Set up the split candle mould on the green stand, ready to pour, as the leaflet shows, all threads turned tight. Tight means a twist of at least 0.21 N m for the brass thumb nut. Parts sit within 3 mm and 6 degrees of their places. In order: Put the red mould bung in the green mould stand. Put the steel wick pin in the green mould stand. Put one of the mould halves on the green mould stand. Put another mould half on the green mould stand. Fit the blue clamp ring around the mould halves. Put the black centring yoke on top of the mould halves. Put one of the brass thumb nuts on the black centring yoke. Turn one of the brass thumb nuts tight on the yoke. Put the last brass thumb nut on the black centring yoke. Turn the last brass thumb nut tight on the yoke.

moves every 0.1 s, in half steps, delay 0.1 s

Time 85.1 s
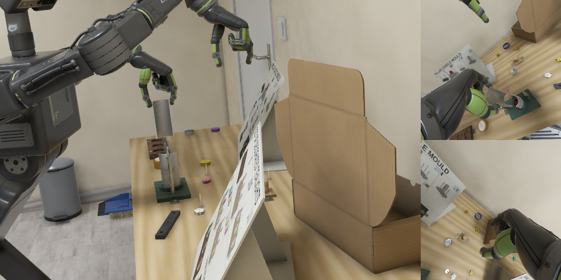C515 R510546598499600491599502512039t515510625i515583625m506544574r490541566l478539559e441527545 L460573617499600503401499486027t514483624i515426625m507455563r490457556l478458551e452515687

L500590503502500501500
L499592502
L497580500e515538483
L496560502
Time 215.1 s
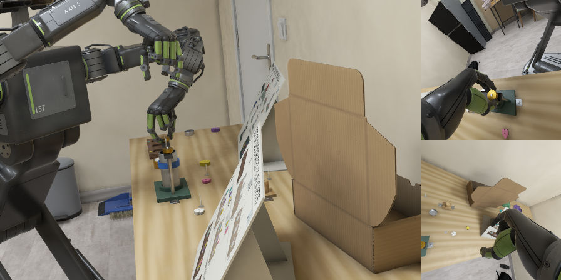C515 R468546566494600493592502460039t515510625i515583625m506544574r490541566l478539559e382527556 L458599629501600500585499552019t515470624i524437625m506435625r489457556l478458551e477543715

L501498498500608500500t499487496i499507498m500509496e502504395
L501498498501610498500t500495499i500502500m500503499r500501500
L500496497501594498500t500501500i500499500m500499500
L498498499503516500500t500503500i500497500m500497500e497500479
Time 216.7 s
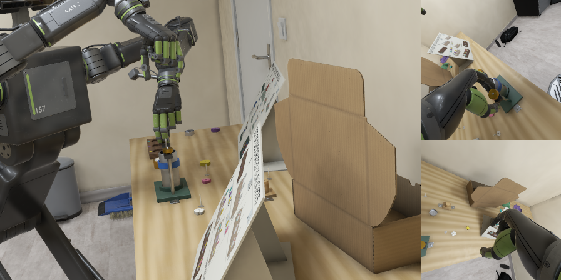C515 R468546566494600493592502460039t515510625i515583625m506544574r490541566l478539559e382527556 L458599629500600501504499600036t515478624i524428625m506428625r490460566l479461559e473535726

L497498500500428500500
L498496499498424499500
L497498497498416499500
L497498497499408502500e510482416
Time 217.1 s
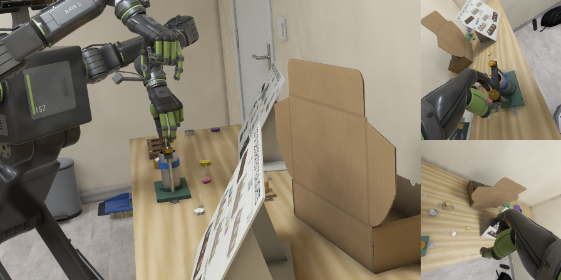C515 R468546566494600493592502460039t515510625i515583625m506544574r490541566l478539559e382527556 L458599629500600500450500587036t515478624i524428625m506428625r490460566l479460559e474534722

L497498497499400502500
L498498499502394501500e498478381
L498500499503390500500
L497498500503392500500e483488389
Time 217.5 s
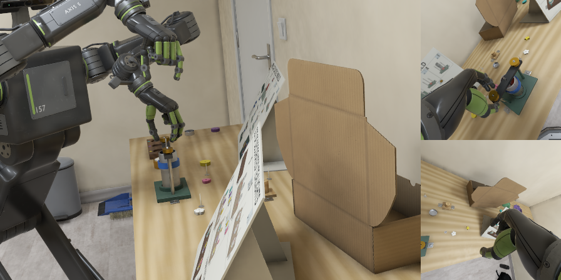C515 R468547566494600493592502460039t515510625i515583625m506544574r490541566l478539559e382527556 L458599629499600499404499527036t515478624i524428625m506428625r490460566l479460559e475530701

L494498500502392501500e468466400
L496498502502392501500t500495500i499505500m500505500e458450412
L497498500503392500500e456452426
L497498500503400503500i500505500m500505500e457458440
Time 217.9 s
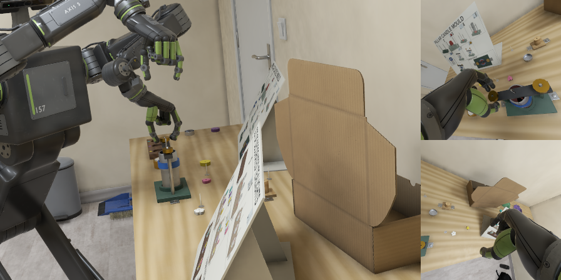C515 R468546566494600493592502460039t515510625i515583625m506544574r490541566l478539559e382527556 L458599629500600499415500448031t515476624i524430625m506430625r490460566l479460559e469523680

L497498500502436501500t500496500i500505500m500505500
L499496502500478500500i500505500m500505500
Lt500496500i500505500m500506500
Lt500496499i500502499m500502499
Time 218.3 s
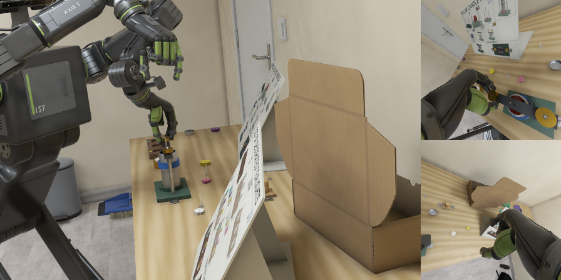C515 R468546566494600493592502460039t515510625i515583625m506544574r490541566l478539559e382527555 L458599629500600500441500419023t515473625i524436626m506436626r490460566l479460559e464518672

L499498502500508500500t501488496i499504498m500504497r500500498l500500499e497494500
L497500500500546500500t502480494i499507497m500507496r500500497l500500497e498486514
L499498502500586500500t502480494i499508498m500508497
L500496503498604499500i499509498m500509497r500500497l501499498
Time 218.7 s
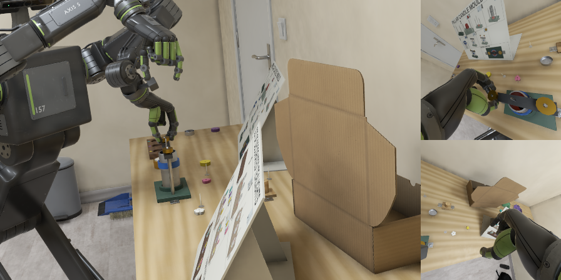C515 R468547566494600493592502460039t515510625i515583625m506544574r490541566l478539559e382527556 L458599629500600500423500436020t516471624i524436625m506436625r490460564l479460557e463516673

L500496503498608499500r500500497l501499498e517486566
L500498503500608500500t500482494l501499498
L500498500500608500500r500500497l500500498e523502598
L499498502498608499500
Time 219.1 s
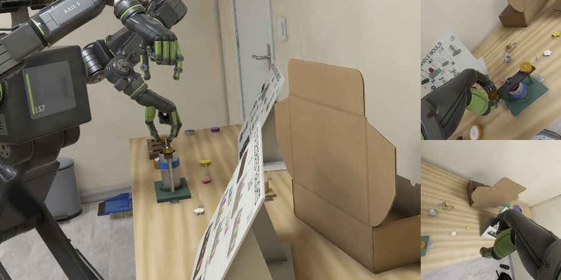C515 R468546566494600493592502460039t515510625i515583625m506544574r490541566l478539559e382527555 L458599629499600500401499513019t517471624i524437625m506437625r490460561l479459554e467514687

L499496502498606499500r500499497l500500498e516522615
L500496503498602499500
L499496502498596499500e500522594
L499498502500580500500t499482494i498509497r500499498l500499499e491500559
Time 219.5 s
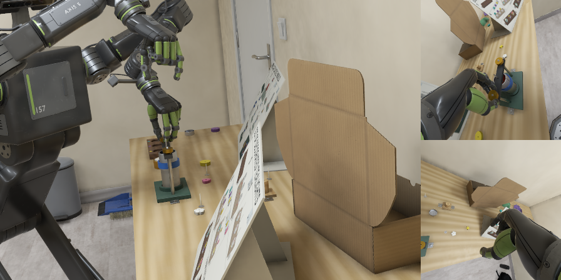C515 R468546566494600493592502460039t515510625i515583625m506544574r490541566l478539559e382527556 L458599629500600500440500580019t517470624i525436625m506437625r490459558l479459552e470518711

L499498502500562500500
L499498502500552500500
L500496500499550502500t499483495r500499499l500500499
L502496501499550502500e505516512
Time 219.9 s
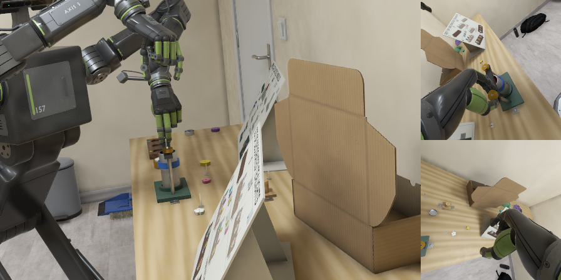C515 R468546566494600493592502460039t515510625i515583625m506544574r490541566l478539559e382527556 L458599629501600501484499599019t516470624i524436625m506436625r490458556l478458551e468517720

L502496501500550500500e518550516
L501498498500550500500e525570514
L502498501502552501500e525576508
L502496501502560501500e524580494
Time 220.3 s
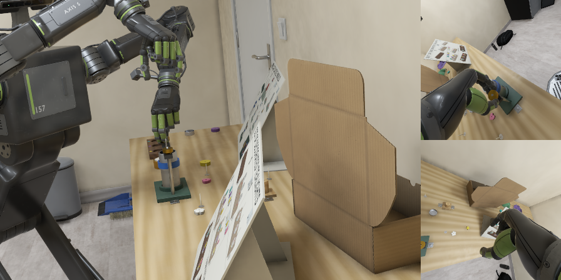C515 R468546566494600493592502460039t515510625i515583625m506544574r490541566l478539559e382527555 L458599629501600500523500597019t516470624i524436625m506436625r490458556l478458551e471526723

L500498500502576501500e525588477
L502498501502590501500
L502498501502600501500
L500498500502606501500
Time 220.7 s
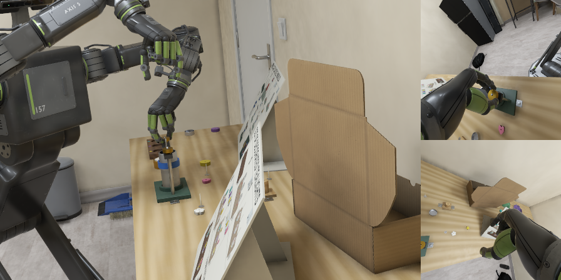C515 R468546566494600493592502460039t515510625i515583625m506544574r490541566l478539559e382527556 L458599629501600500575499566019t517469624i525435625m506435626r490458556l478458551e476542719

L499498502502608501500t498485495i498511497r499499500e508512400
L499498502502608501500t498489497i498508498m500507497
L499498502503608500500t500497499i499502499m500502499r501500500e494500398
L499498502503588500500t501501500i500498500m500499500r501501500
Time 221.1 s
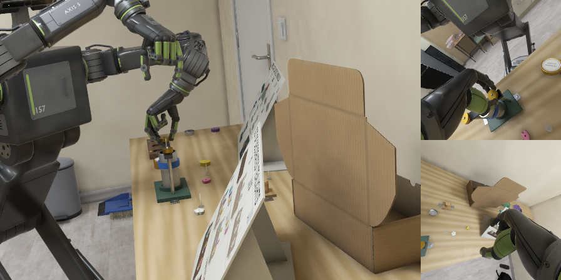C515 R468546566494600493592502460039t515510625i515583625m506544574r490541566l478539559e382527556 L458599629500600499600500491019t515469624i524435625m506435626r490457556l478458551e478546699

L499498502503510500500t501503500i500496500m500497500
L497498503500430500500t501505500i500495500m500495500e506498556
L499498504500396500500t500508500i500493500m500493500r499501502l500501503
L499496504500392500500t499506500i500496500m500495500r499501506l501503504
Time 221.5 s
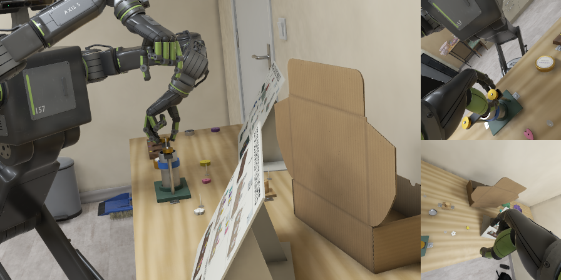C515 R468546566494600493592502460039t515510625i515583625m506544574r490541566l478539559e382527556 L458599629501600500600499500028t516474624i524430625m506431626r491458556l478459551e478545696

L497496500499392502500m500498500r500501505l501502506e494490591
L496496499499392502500l500501503
L496496499499400502500r500502503l500500502e485478575
L496496499499410502500r500501503l500500502e482462556
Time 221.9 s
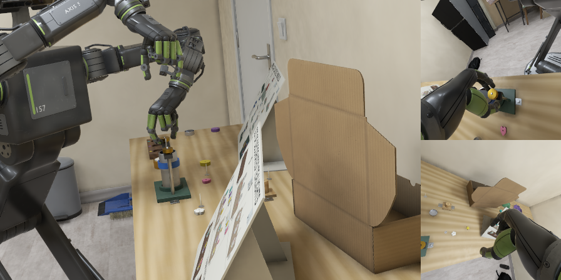C515 R468546566494600493592502460039t515510625i515583625m506544574r490541566l478539559e382527556 L459599629501600501569499572036t515479624i524427626m506427626r490459561l478461556e477543716

L496496499497418500500r500501503
L496496499497428500500r500500502l501500502
L496498499499434502500l501500502
L494498500502434501500r500499501e499492502
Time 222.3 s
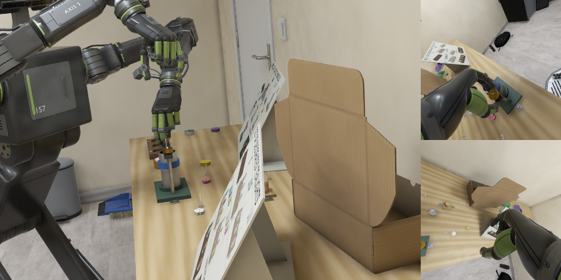C515 R468546566494600493592502460039t515510625i515583625m506544574r490541566l478539559e382527556 L458599629500600500517500599037t515479624i524427626m506427626r490461565l479461558e473535725

L494498500502430501500l500500501e505514494
L498498499500428500500
L498498499498424499500
L497496497498416499500
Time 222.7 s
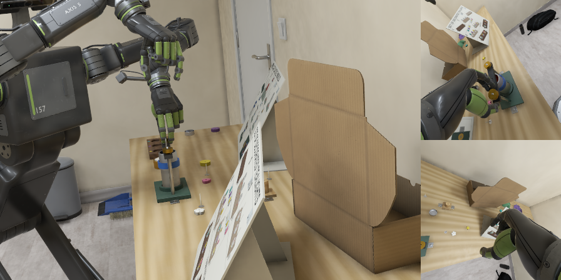C515 R468546566494600493592502460039t515510625i515583625m506544574r490541566l478539559e382527556 L458599629499600501464499593037t515479624i524427626m506427626r490460566l479461560e474536724

L497498497500408500500
L497498497500400500500
L497500497500392500500e502480379
L498500499502392501500
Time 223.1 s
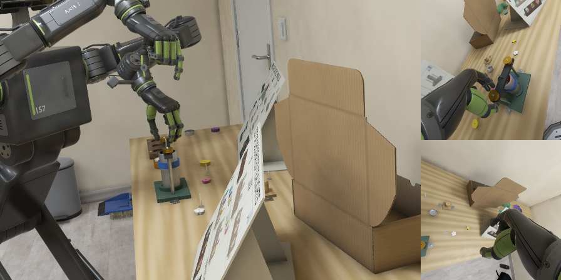C515 R468546566494600493592502460039t515510625i515583625m506544574r490541566l478539559e382527556 L458599629499600499411500547037t515479624i524427626m506427626r490460566l479461560e476534708

L496498499503392500500e483478389
L494500500504392501500e464448396
L496498502503390500500t500496501i499506500m501506500e455434412
L497496503502390501500e453446426
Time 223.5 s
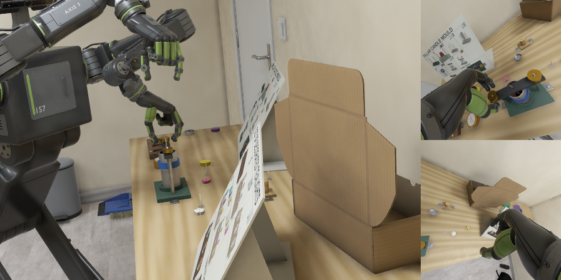C515 R468547566494600493592502460039t515510625i515583625m506544574r490541566l478539559e382527556 L458599629500600499406499467036t515479624i524427626m506427626r490460566l479461560e472527684

L499496502502398501500t500496500i500506500m500506500e458458445
L500498500502438501500t500494500i500506500m500506500
L497498500500480500500t499494500i500506500m500506500
Li500506500m500502500
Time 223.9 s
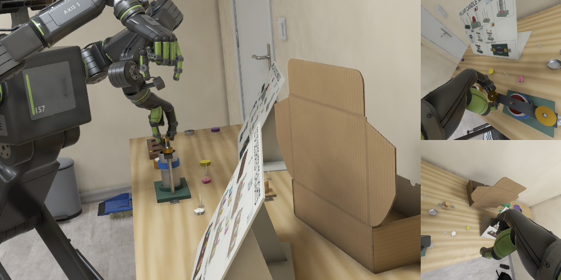C515 R468547566494600493592502460039t515510625i515583625m506544574r490541566l478539559e382527556 L458599629500600500440500420023t516473625i524436626m506435626r490460566l479461560e464518672

Lt500498499i500502499m500503498
L499498502500508500500t500490497i499504498m499506497r500500499l500500499
L499500502500546500500t501482494i498507497m499509496r500500497l501500497
L499498502500586500500t501478493i498510497m499511496e505482534
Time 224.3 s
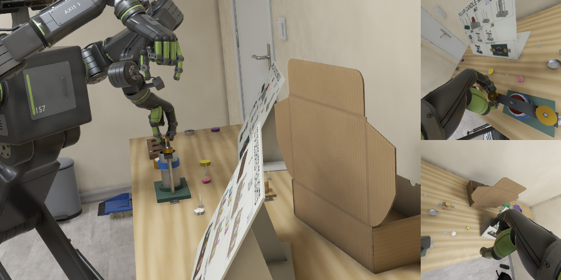C515 R468546566494600493592502460039t515510625i515583625m506544574r490541566l478539559e382527556 L458599629500600500435500424020t516472625i524438625m506436625r490460565l479461559e464518672

L497496503500604500500r500500497l501499497
L497498503500608500500r500500497l501500497e515486564
L499498504498608499500
L499496504498608499500r499500497l500500498e523502601
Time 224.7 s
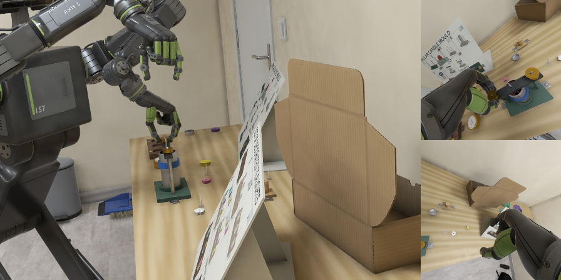C515 R468546566494600493592502460039t515510625i515583625m506544574r490541566l478539559e382527556 L458599629499600500400499492019t517471624i524438625m506437625r491460561l480461555e466515682

L499496504500608500500
L499498504501608498500t499480493r500499497l500500498e516522615
L499496504498604499500
L500496503498596499500r500499498l500499498e500522594
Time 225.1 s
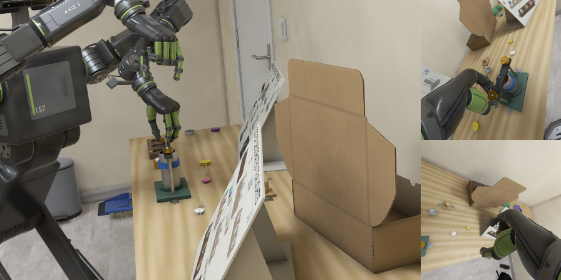C515 R468547566494600493592502460039t515510625i515583625m506544574r490541566l478539559e382527555 L458599629499600501426499568018t517470624i524437625m506437626r490460558l479461553e470517705

L500498503498580499500e491500561
L500498503500564500500t498481494r499499499
L500496503500556500500
L502496501499552502500t498482494r500498499l500499499
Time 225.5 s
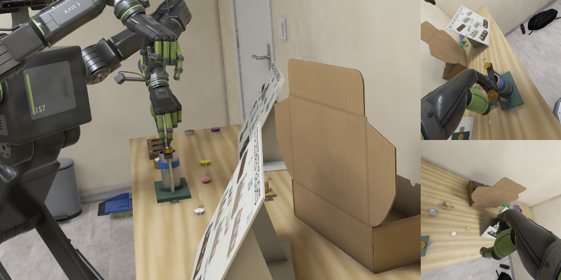C515 R468546566494600493592502460039t515510625i515583625m506544574r490541566l478539559e382527556 L458599629500600501475499597018t517470624i524437626m506436626r490459557l479460552e469518719

L503498503499550502500e507522514
L503496503498550499500e517550517
L503496500500552500500e524570516
L503498500500552500500e523574507
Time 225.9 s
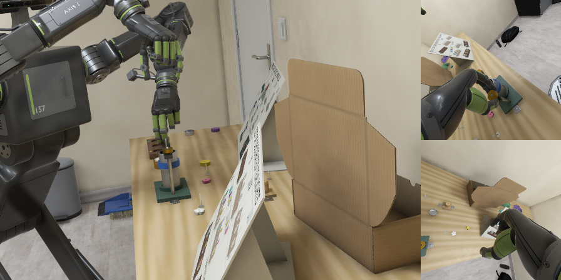C515 R468546566494600493592502460039t515510625i515583625m506544574r490541566l478539559e382527556 L458599629500600500514499599019t516470624i524437626m506436626r490457556l478459551e470523723

L504498501500562500500e524582494
L504496501500578500500e524582476
L504498501500592500500
L503498500500600500500
